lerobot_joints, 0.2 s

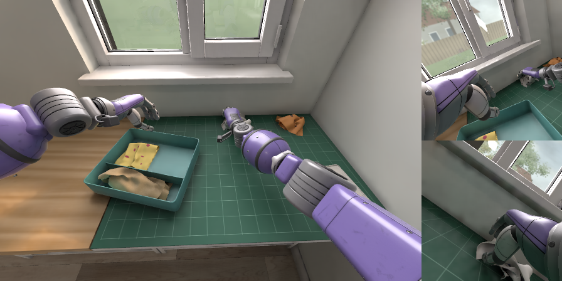R joints 81 6 -64 34 -41 -16 99, 780 -48 38, 61 11 -79, 78 13 62, 46, tips 15 16 124, 21 77 126, 4 77 126, -12 78 122. L joints 79 68 -57 119 47 -42 53, 556 200 203, 29 -30 -91, -93 14 -34, 25, tips 15 -27 124, 21 -67 126, 4 -67 125, -13 -67 122. Torso joints 430. Base. Head 2 45. Camera 168 3 515, 71 3 -71, 4 -100 0
{"right_j1.pos": 81.4, "right_j2.pos": 5.6, "right_j3.pos": -63.8, "right_j4.pos": 34.4, "right_j5.pos": -41.1, "right_j6.pos": -15.8, "right_j7.pos": 98.6, "right_grip.pos": 48, "right_thumb_x.pos": 14.9, "right_thumb_y.pos": 16.4, "right_thumb_z.pos": 124.3, "right_index_x.pos": 20.9, "right_index_y.pos": 77.4, "right_index_z.pos": 125.5, "right_middle_x.pos": 3.8, "right_middle_y.pos": 77.3, "right_middle_z.pos": 125.6, "right_ring_x.pos": -12.4, "right_ring_y.pos": 78.2, "right_ring_z.pos": 121.9, "left_j1.pos": 79.5, "left_j2.pos": 68.3, "left_j3.pos": -57.3, "left_j4.pos": 118.5, "left_j5.pos": 47.2, "left_j6.pos": -42.4, "left_j7.pos": 53.1, "left_grip.pos": 26, "left_thumb_x.pos": 14.7, "left_thumb_y.pos": -26.9, "left_thumb_z.pos": 124.5, "left_index_x.pos": 21.2, "left_index_y.pos": -67.0, "left_index_z.pos": 125.8, "left_middle_x.pos": 4.0, "left_middle_y.pos": -66.8, "left_middle_z.pos": 125.1, "left_ring_x.pos": -12.5, "left_ring_y.pos": -67.3, "left_ring_z.pos": 121.7, "t1.pos": 430.3, "forward.pos": 0.0, "left.pos": 0.0, "turn_left.pos": 0.0, "pan.pos": 2.1, "tilt.pos": 44.9}

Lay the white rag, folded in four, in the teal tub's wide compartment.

{"right_j1.pos": 81.5, "right_j2.pos": 5.0, "right_j3.pos": -63.1, "right_j4.pos": 33.1, "right_j5.pos": -43.0, "right_j6.pos": -15.2, "right_j7.pos": 99.8, "right_grip.pos": 39, "right_thumb_x.pos": 14.9, "right_thumb_y.pos": 22.4, "right_thumb_z.pos": 124.3, "right_index_x.pos": 20.9, "right_index_y.pos": 72.4, "right_index_z.pos": 125.5, "right_middle_x.pos": 3.8, "right_middle_y.pos": 71.3, "right_middle_z.pos": 125.6, "right_ring_x.pos": -12.4, "right_ring_y.pos": 73.3, "right_ring_z.pos": 121.9, "left_j1.pos": 79.5, "left_j2.pos": 68.4, "left_j3.pos": -57.3, "left_j4.pos": 118.5, "left_j5.pos": 47.2, "left_j6.pos": -42.3, "left_j7.pos": 53.0, "left_grip.pos": 26, "left_thumb_x.pos": 14.8, "left_thumb_y.pos": -26.4, "left_thumb_z.pos": 124.4, "left_index_x.pos": 21.2, "left_index_y.pos": -67.2, "left_index_z.pos": 125.8, "left_middle_x.pos": 4.0, "left_middle_y.pos": -66.5, "left_middle_z.pos": 125.9, "left_ring_x.pos": -12.5, "left_ring_y.pos": -67.6, "left_ring_z.pos": 121.7, "t1.pos": 430.4, "forward.pos": -0.1, "left.pos": 0.2, "turn_left.pos": 0.0, "pan.pos": 2.0, "tilt.pos": 44.9}
